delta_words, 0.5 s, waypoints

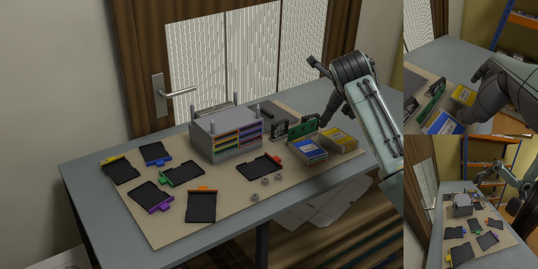R 334 533 909, -20 92 33, 82 -2 57, 50, tips 20 8 149, 19 104 150, 8 53 90, -14 48 80. Base. Camera 654, -3 53 85, 100 6 0

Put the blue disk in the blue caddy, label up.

R left 69 down 57 near 16 tipaway 3 cw 13 tipleft 2 open 1t500500500i500500500m500500500r500500500 B500500500
